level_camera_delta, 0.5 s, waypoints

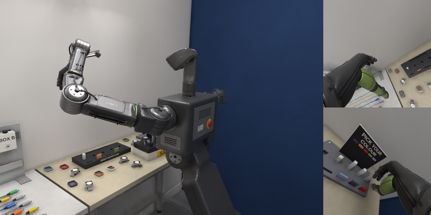R 51 534 1820, -4 95 30, -75 -23 62, 15, tips 15 32 125, 24 62 125, 6 62 125, -10 40 66, -22 39 59. L -422 194 1147, 0 100 0, 80 0 -60, 96, tips 15 12 123, 21 -106 124, 4 -106 125, -13 -107 122, -28 -104 102. Base. Camera 657, 1 23 97, 100 -3 0

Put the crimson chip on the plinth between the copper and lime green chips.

R511545516501500501499t501500500i500500500m500500500r500500500l500500500 L500500500500500500500 B500500500
